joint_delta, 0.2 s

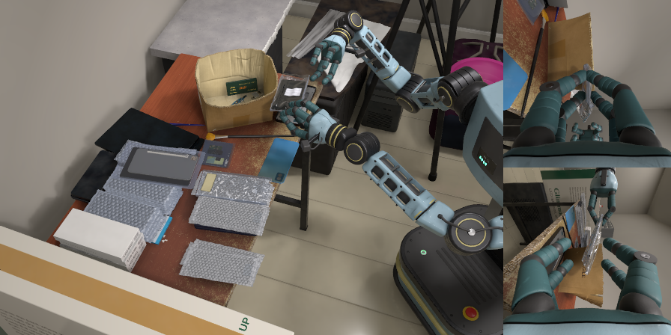R joints -11 40 70 104 118 -91 -47, 359 -489 89, 79 61 -7, 5 4 100, 43, tips 19 -30 131, 19 30 131, -19 30 131, -19 -30 131. L joints 77 -19 -67 60 -137 21 15, 524 -352 120, 42 -91 -6, -7 -9 99, 0, tips 19 4 131, 19 -6 132, -19 -9 134, -19 10 133. Torso joints 368. Camera 990 575 1127, -23 -61 -76, -91 41 -5

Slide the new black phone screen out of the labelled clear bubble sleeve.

R500500500500500500500499i500500500m500500500r500500500 L500500500500500500500501t500486492i500522488m500528485r500475486
